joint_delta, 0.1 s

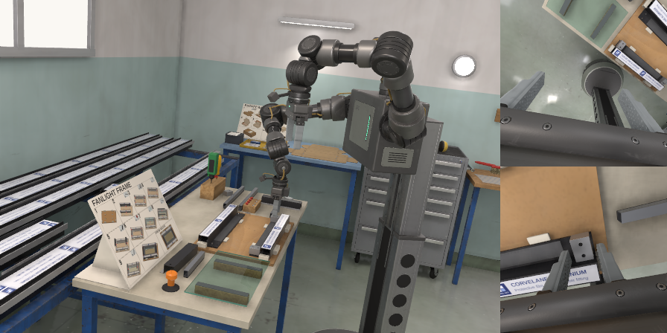R joints 77 22 -116 112 -65 -22 20, 392 -161 885, 0 0 -100, -38 -93 0, 39. L joints 144 39 -134 102 -78 38 141, 488 368 1310, 0 0 -100, 0 -100 0, 110. Torso joints 876. Base. Camera 834 1790 1593, -15 -96 -25, -99 13 11

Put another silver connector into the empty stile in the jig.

R521540505558482499540504 L500499501500500500502500 B500500500
